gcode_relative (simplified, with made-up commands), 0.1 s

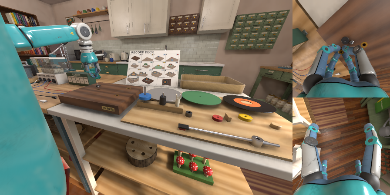R 437 -390 215, 47 -12 -87, -47 -87 -14, 126, tips 0 -73 123, 72 0 123, 0 72 123, -72 0 123. L 317 703 120, 13 16 -98, 62 -79 -5, 9, tips 0 11 123, 12 0 123, 0 -11 123, -11 0 123. Base. Head 47 23. Camera 140 67 226, 63 67 -39, 73 -69 0

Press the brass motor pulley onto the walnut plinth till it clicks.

T2 G91 G1 X-0.5 Y0.0 Z-5.2 A-2.4 B1.5 C-1.7 S0.0
